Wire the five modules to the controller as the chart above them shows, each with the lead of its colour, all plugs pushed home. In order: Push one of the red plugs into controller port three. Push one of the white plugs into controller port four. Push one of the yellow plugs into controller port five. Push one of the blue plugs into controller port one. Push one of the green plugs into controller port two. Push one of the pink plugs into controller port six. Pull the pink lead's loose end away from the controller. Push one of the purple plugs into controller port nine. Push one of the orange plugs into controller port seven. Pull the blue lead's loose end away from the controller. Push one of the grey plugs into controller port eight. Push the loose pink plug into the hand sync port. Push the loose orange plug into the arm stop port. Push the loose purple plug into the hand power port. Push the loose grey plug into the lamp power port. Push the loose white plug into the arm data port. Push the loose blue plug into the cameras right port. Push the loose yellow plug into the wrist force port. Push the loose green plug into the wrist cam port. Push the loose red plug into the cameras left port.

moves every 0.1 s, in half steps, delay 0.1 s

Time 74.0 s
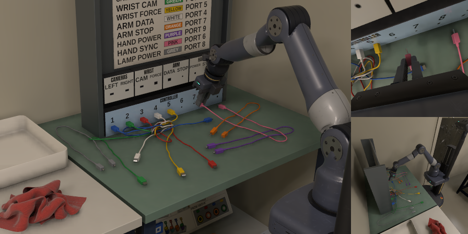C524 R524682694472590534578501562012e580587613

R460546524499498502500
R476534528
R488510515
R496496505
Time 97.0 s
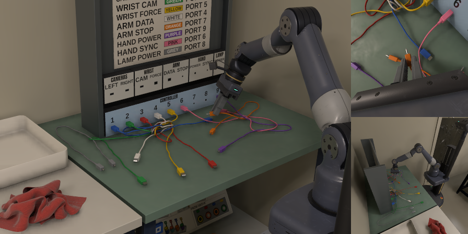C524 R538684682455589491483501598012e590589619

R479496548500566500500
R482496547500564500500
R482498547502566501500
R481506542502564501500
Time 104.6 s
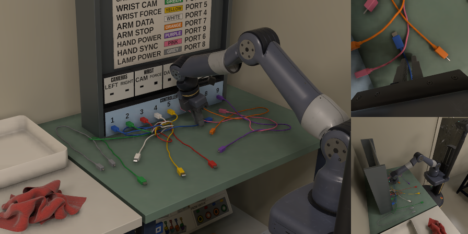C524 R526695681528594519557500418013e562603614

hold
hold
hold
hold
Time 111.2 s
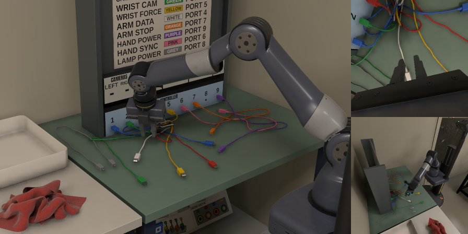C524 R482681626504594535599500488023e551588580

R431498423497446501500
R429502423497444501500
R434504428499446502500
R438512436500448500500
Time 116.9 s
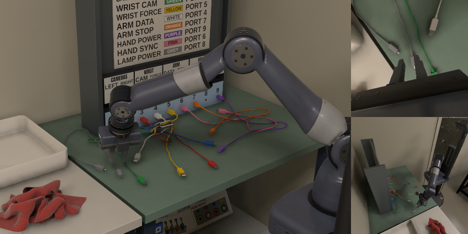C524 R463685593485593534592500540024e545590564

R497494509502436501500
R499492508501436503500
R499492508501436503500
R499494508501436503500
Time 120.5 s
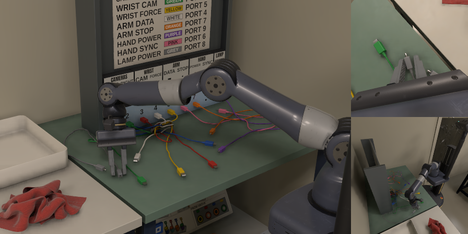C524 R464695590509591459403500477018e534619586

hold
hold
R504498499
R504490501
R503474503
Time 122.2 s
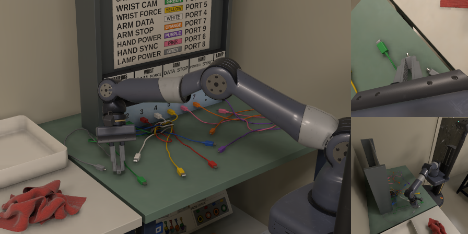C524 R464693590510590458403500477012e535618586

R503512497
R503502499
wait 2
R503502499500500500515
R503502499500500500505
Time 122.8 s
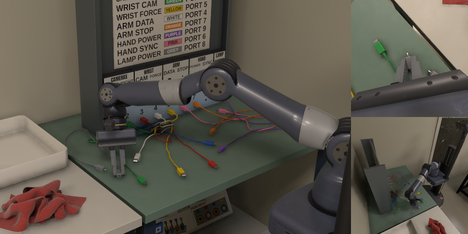C524 R464695590510591459403500477012e534618586

hold
hold
R502502501
R501502504496500499500
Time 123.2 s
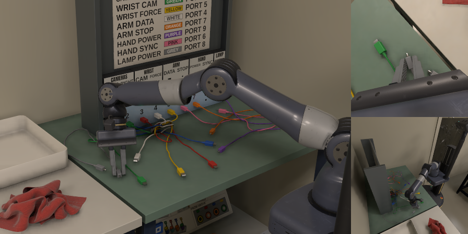C524 R464695590509591459403500478017e534618586

R499500508495498496500
R498500512495498496500
R498500512496500499483
hold
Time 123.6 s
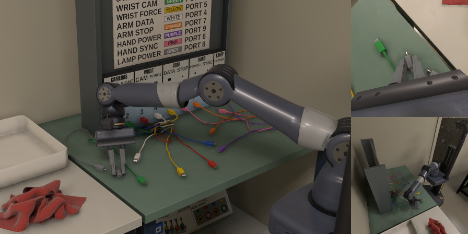C524 R463695591512589456403501476017e533624587

hold
hold
hold
hold
R503488503502502501500
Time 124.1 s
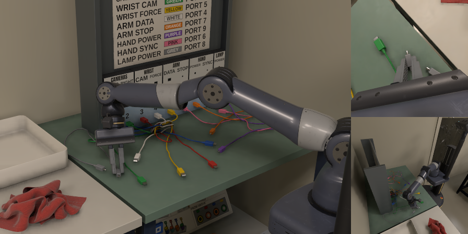C524 R463695592512588455403501476012e533625588

R502474505502506501500
R504452512500514500500
R511440523500524500500
R531450545500536500500
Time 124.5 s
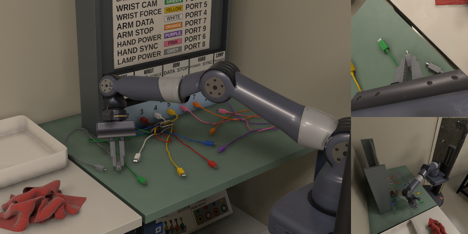C524 R463688594508589454401501484012e535621589

R549472566500544500500
R560484578500548500500
R564488584500550500500
R564488584502552501500
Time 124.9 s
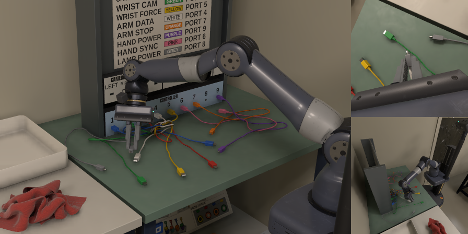C524 R474683609493588454402501518012e545605594

R566488584502552501500
R566488584500552500500
R563488586500552500500
R565488588501552498500
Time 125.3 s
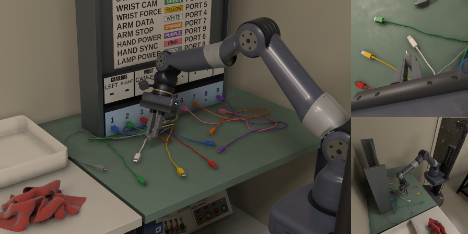C524 R487681627475588460416501555012e559593601

R567488587501552498500
R567488587502552501500
R565488586502552501500
R565488586501552498500
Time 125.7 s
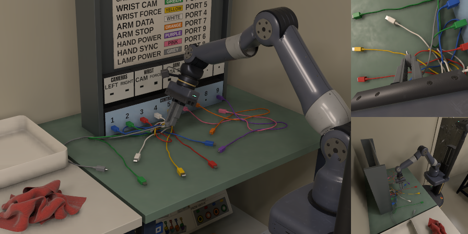C524 R501678646462589473444501583012e571587605

R568488589501552498500
R569488587502552501500
R567490587502550501500
R569488587501552498500
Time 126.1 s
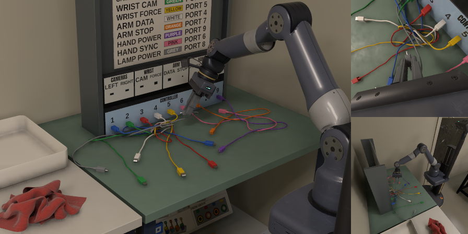C524 R516676666455589490480501598012e580584609

R567488587501552498500
R568488589502552501500
R570490590502552501500
R569490587501552498500
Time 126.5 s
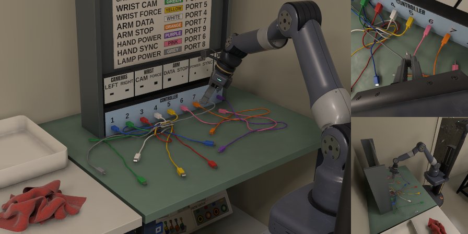C524 R530674685455589507519502598012e588583612

R567496587501556498500
R546520582502558501500
R524548576502560501500
R495568564501554498500
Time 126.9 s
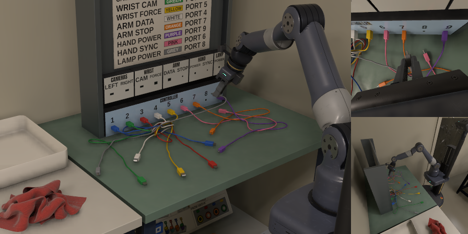C524 R542677704462589525558502581012e591586617

R476570551503546499500
R476546532502526501500
R487516514502508501500
R492498504
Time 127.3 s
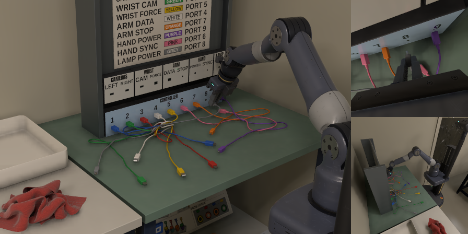C524 R539689714471589535578501563012e586597625

hold
R499500497500500500500
hold
hold
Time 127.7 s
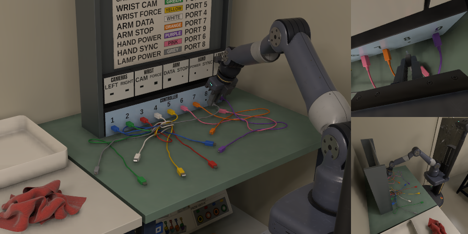C524 R538689714471589535578501563012e585598625

hold
R501498509
R502498518
R502500518499502502500
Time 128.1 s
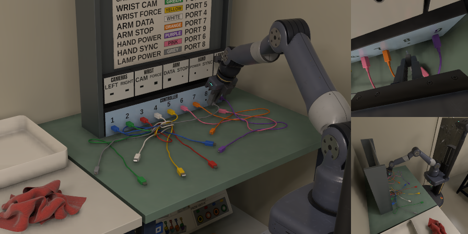C524 R538689716471589535578501563012e585598625

R500500517
R497500516
R494500513
R492498510
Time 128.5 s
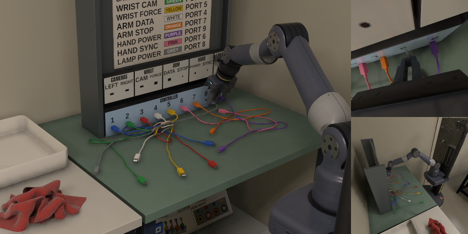C524 R537689720470589535579502562012e585602628

R492496512
R488498515
R488498517
R491498514
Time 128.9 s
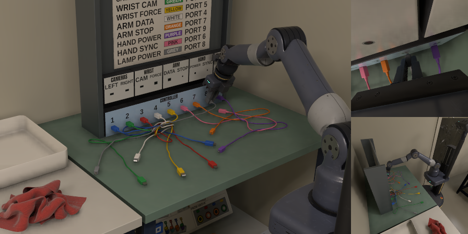C524 R536689721471590534578502562012e584605629

R495498509
R499498504
R503498497
hold
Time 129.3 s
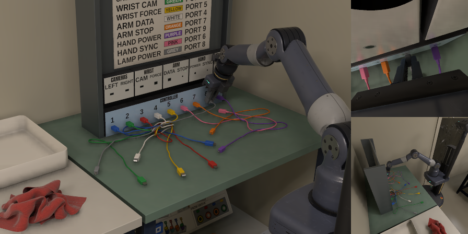C524 R536689721471589534578502562012e584606629

hold
R503498497
hold
R503498497500500500515
R503498499500500500511
hold
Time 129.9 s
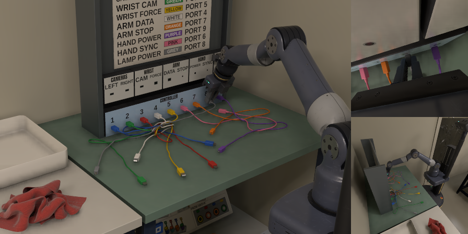C524 R536689721470589535578502562015e584605629

R500498500
hold
hold
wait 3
R511470487
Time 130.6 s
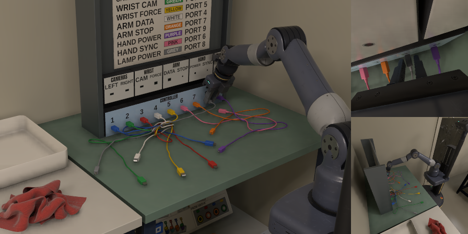C524 R536689722470589535578502562023e584605629

R526444473500494500504
R551452463500474500500
R572482457501454498500
R576502459501444498497
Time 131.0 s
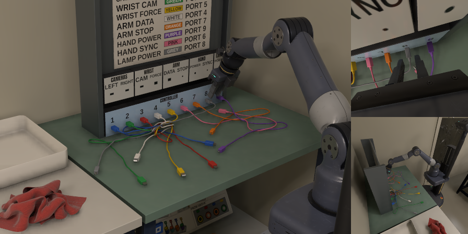C524 R542681717468589532573502569027e588596625

R564512461501442498500
R531522479501456498507
R502526494501474498500
R494518500
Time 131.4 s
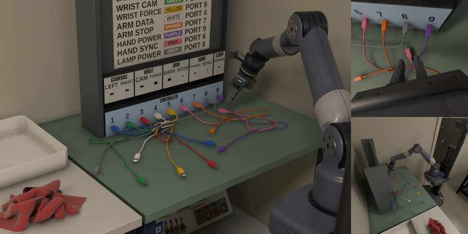C524 R554684710458589519542500591024e597593625

hold
R503498499500500500500
hold
hold
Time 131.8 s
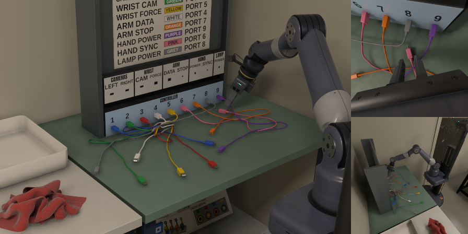C524 R553686710458589517537500593024e596595627

hold
R493510502
R486522504499500497500
R486528504
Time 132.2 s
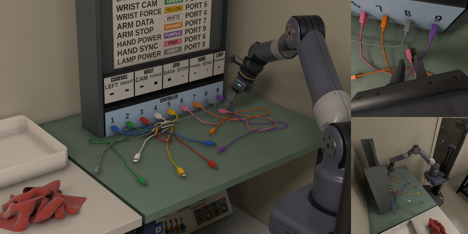C524 R552688710458589517537500593024e596596627

R486528504
R489522502
R491518501
hold
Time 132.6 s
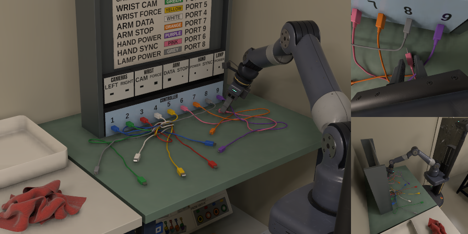C524 R549694711459590516537500593024e594601630

R500500500
R501498498500500500476
hold
hold
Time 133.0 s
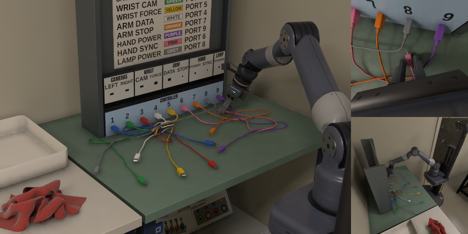C524 R549695711459590516537500593016e593602630

hold
hold
R503492499
R504484499
R507470498
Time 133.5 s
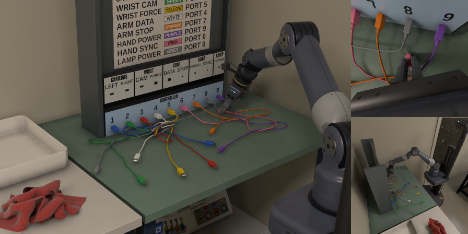C524 R549694711459590516537500593012e593601630

R508460496
R506456494
R506466496
R503480497
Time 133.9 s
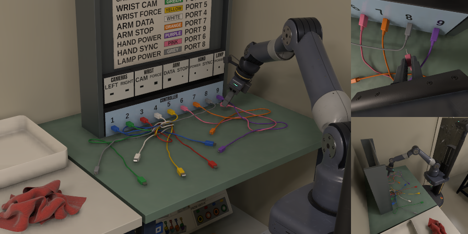C524 R550687711459590516537500593012e595597628

hold
hold
hold
R492452499500520500500
